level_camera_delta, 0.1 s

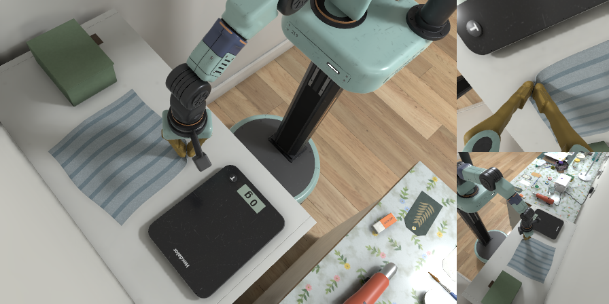R -8 707 329, 0 100 0, -100 0 -9, 2. Camera 728, 10 90 42, 99 -11 0

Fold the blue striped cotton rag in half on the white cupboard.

R512491502500500500504
